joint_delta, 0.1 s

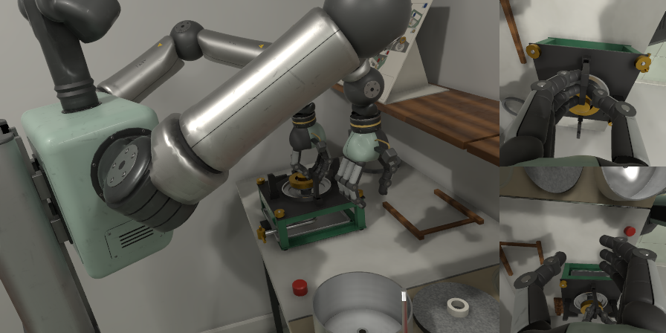R joints 130 35 -129 107 -67 27 -8, 524 -221 1022, 0 0 -100, -96 27 1, 51, tips 0 -35 145, 23 33 146, 0 34 147, -23 33 147. L joints 116 3 -115 87 -72 20 149, 562 1 995, 11 7 -99, -92 39 -8, 4, tips 0 12 144, 23 -9 147, 0 -9 146, -23 -10 146. Torso joints 718. Base. Camera -71 -751 1448, 47 80 -38, 81 -56 -17

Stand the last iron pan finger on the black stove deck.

R500500500500500500500501t500500500i500500501m500500500r500500499 L496499499499502497501496t500477488i500513494m500512495r500512495 B500500500
